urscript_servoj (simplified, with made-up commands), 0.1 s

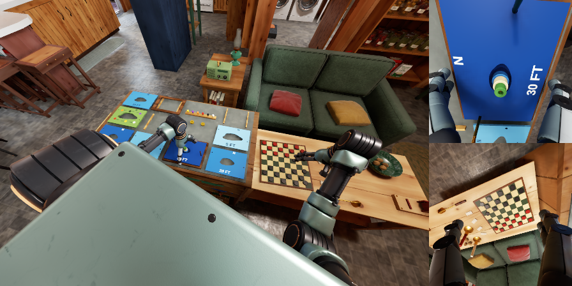R joints 22 -8 98 -8 -111 -91, 544 -196 176, 16 0 -99, 0 100 0, 126, tips 0 -75 146, 12 74 147, -12 74 147. L joints -12 34 104 34 -90 26, 362 392 35, 0 0 -100, -95 -32 0, 126, tips 0 89 136, 12 -88 137, -12 -88 138. Torso joints 780. Base. Head 32 58. Camera 111 38 757, 45 28 -85, 53 -85 0
right: servoj([0.3854, -0.1345, 1.7115, -0.1389, -1.9380, -1.5898])
right: rq_move(0)
right: set_thumb([0.000, -0.075, 0.146])
right: set_index([0.012, 0.074, 0.147])
right: set_middle([-0.012, 0.074, 0.147])
left: servoj([-0.2049, 0.6013, 1.8210, 0.5867, -1.5731, 0.4611])
left: rq_move(0)
left: set_thumb([0.000, 0.089, 0.136])
left: set_index([0.012, -0.088, 0.137])
left: set_middle([-0.012, -0.088, 0.138])
set_torso([0.780])
set_base([0.000, 0.000, 0.0000])
set_head([0.5600, 1.0136])

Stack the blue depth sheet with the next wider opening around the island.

left: servoj([-0.2065, 0.6147, 1.8373, 0.5995, -1.5832, 0.4731])
left: set_thumb([0.000, 0.090, 0.136])
left: set_index([0.012, -0.089, 0.137])
set_base([0.000, 0.000, 0.0001])
